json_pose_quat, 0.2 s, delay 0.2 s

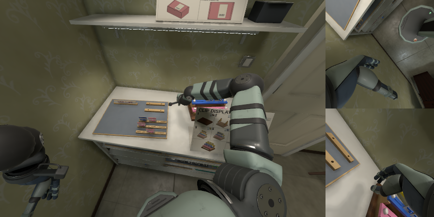R 594 -394 155, 16 -10 -98, 88 -44 19, 15, tips 12 25 105, 20 53 106, 5 53 105, -8 34 55. L 265 248 337, -71 44 -55, -62 0 79, 81, tips 13 10 103, 18 -89 104, 3 -90 105, -11 -90 102. Base. Head -26 47. Camera 126 -36 718, 61 -30 -73, -43 -90 0
{"right": {"position": [0.594, -0.394, 0.155], "rotation": [0.085, 0.848, 0.522, 0.045], "gripper": 0.015, "thumb": [0.012, 0.025, 0.105], "index": [0.020, 0.053, 0.106], "middle": [0.005, 0.053, 0.105], "ring": [-0.008, 0.034, 0.055]}, "left": {"position": [0.265, 0.248, 0.337], "rotation": [0.155, 0.550, -0.688, -0.447], "gripper": 0.081, "thumb": [0.013, 0.010, 0.103], "index": [0.018, -0.089, 0.104], "middle": [0.003, -0.090, 0.105], "ring": [-0.011, -0.090, 0.102]}, "base": [0.000, 0.000, 0.000], "head": [-0.449, 0.821]}

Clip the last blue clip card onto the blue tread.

{"right": {"position": [0.614, -0.294, 0.143], "rotation": [0.075, 0.854, 0.513, 0.039]}, "left": {"position": [0.265, 0.249, 0.337]}}
